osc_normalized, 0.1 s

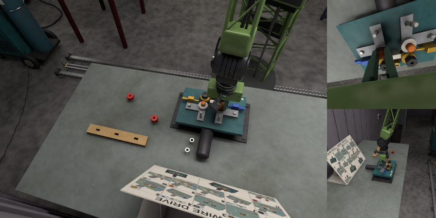R 771 227 933, 0 0 -100, 46 -89 0, 16. Base. Camera 1200 422 1648, -34 -42 -84, -67 73 -10

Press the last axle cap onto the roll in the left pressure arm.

[0.000, 0.000, -0.015, 0.000, 0.000, 0.000, 0.85, 0.000, 0.000, 0.000]
